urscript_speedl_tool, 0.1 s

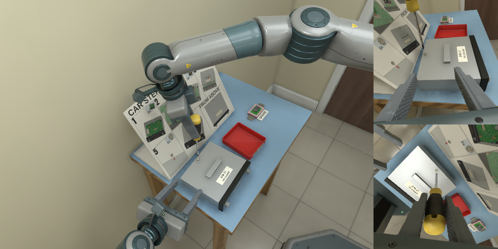R -19 588 472, 26 97 3, -6 -2 100, 32. L -49 712 342, 41 47 78, 88 0 -47, 70. Base. Camera 815, -5 77 64, 100 7 0

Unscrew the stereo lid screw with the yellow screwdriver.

speedl(in_tool([-0.001, 0.004, -0.003, 0.09, -0.02, 0.25]), a=5) # right
rq_move(210) # right
speedl(in_tool([0.000, 0.000, 0.000, 0.00, 0.00, 0.00]), a=5) # left
rq_move(115) # left
set_base([0.000, 0.000, 0.00])
